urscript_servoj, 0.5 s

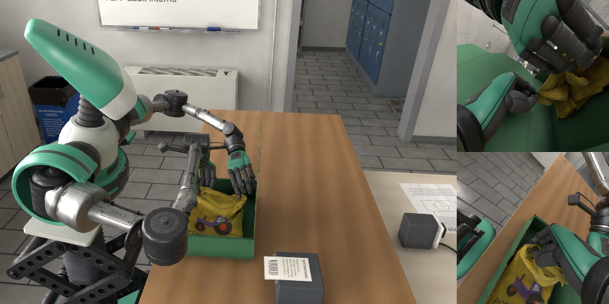R joints 93 23 -79 116 85 -75 3, 349 75 894, -1 -22 -98, 1 98 -22, 0, tips 12 51 118, 21 60 126, 4 60 126, -13 53 122, -28 54 109. L joints 73 66 -70 114 127 -37 -76, 490 77 895, 31 -44 -84, 5 89 -45, 0, tips 20 -51 121, 22 -61 128, 5 -42 120, -12 -47 122, -28 -49 109. Torso joints 179. Base. Camera 523 -896 1597, -7 87 -49, 100 8 1
servoj([1.6267, 0.4056, -1.3867, 2.0309, 1.4871, -1.3141, 0.0525]) # right
rq_move(255) # right
set_thumb([0.012, 0.051, 0.118]) # right
set_index([0.021, 0.060, 0.126]) # right
set_middle([0.004, 0.060, 0.126]) # right
set_ring([-0.013, 0.053, 0.122]) # right
set_little([-0.028, 0.054, 0.109]) # right
servoj([1.2772, 1.1449, -1.2157, 1.9880, 2.2162, -0.6429, -1.3234]) # left
rq_move(255) # left
set_thumb([0.020, -0.051, 0.121]) # left
set_index([0.022, -0.061, 0.128]) # left
set_middle([0.005, -0.042, 0.120]) # left
set_ring([-0.012, -0.047, 0.122]) # left
set_little([-0.028, -0.049, 0.109]) # left
set_torso([0.179])
set_base([0.000, 0.000, 0.0000])

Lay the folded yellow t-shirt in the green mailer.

servoj([1.6195, 0.3724, -1.4017, 2.0047, 1.4665, -1.3045, 0.0588]) # right
set_thumb([0.021, 0.076, 0.103]) # right
set_index([0.020, 0.035, 0.115]) # right
set_middle([0.005, 0.045, 0.119]) # right
set_ring([-0.013, 0.052, 0.121]) # right
servoj([1.2657, 1.1598, -1.2126, 1.9814, 2.2155, -0.6594, -1.3427]) # left
set_thumb([0.021, -0.082, 0.100]) # left
set_index([0.018, -0.027, 0.113]) # left
set_middle([0.005, -0.040, 0.120]) # left
set_base([0.000, 0.000, -0.0001])
